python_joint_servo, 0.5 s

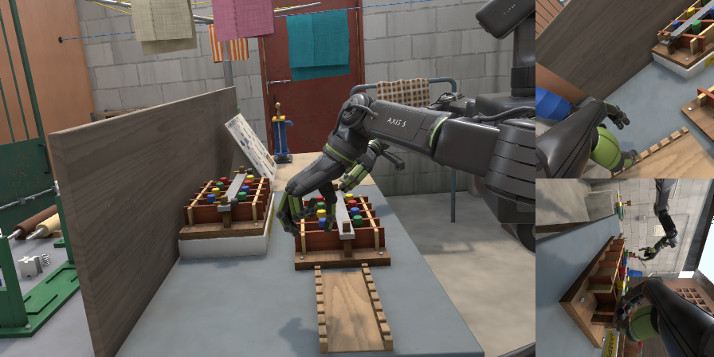R joints 99 83 -112 124 140 -22 -115, 433 -196 91, 71 30 -64, -21 95 21, 15, tips 16 33 125, 24 63 126, 7 62 126, -10 43 56, -22 42 51. L joints 118 71 -103 123 72 -79 64, 448 299 152, -1 0 -100, -98 -18 1, 44, tips 15 -17 125, 24 -77 126, 6 -76 125, -10 -40 66, -21 -40 59. Torso joints 281. Base. Camera 304 1047 436, 27 -93 -24, -96 -26 -9
right.servo_j([1.736, 1.440, -1.950, 2.166, 2.439, -0.382, -2.000])
right.gripper.move(0.015)
right.move_thumb(0.016, 0.033, 0.125)
right.move_index(0.024, 0.063, 0.126)
right.move_middle(0.007, 0.062, 0.126)
right.move_ring(-0.010, 0.043, 0.056)
right.move_little(-0.022, 0.042, 0.051)
left.servo_j([2.051, 1.240, -1.796, 2.152, 1.258, -1.380, 1.116])
left.gripper.move(0.044)
left.move_thumb(0.015, -0.017, 0.125)
left.move_index(0.024, -0.077, 0.126)
left.move_middle(0.006, -0.076, 0.125)
left.move_ring(-0.010, -0.040, 0.066)
left.move_little(-0.021, -0.040, 0.059)
torso.move(0.281)
base.move(0.000, 0.000, 0.000)

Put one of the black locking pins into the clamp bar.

right.servo_j([1.733, 1.438, -1.949, 2.163, 2.444, -0.381, -2.007])
right.gripper.move(0.028)
right.move_thumb(0.015, 0.023, 0.124)
right.move_index(0.023, 0.066, 0.125)
right.move_middle(0.006, 0.066, 0.126)
right.move_ring(-0.010, 0.041, 0.064)
right.move_little(-0.022, 0.039, 0.056)
